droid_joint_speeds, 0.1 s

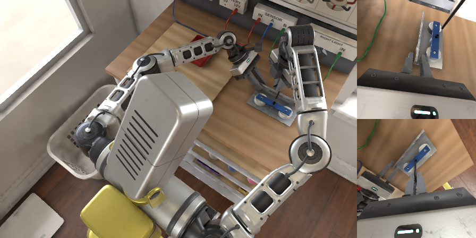R joints 114 15 -94 55 -73 105 -109, 539 -112 144, 0 0 -100, -50 -87 0, 4. L joints 86 14 -77 51 -61 67 -58, 593 -37 30, 3 -76 -65, -100 -4 0, 18. Torso joints 241. Base. Camera -25 -228 901, 33 34 -88, 63 -78 -7

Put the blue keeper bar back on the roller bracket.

[0.00, 0.00, 0.00, 0.00, 0.00, 0.00, 0.00, 1.00, -0.01, 0.00, 0.00, 0.02, 0.00, -0.01, 0.01, 0.84, 0.000, 0.000, 0.000, 0.00]
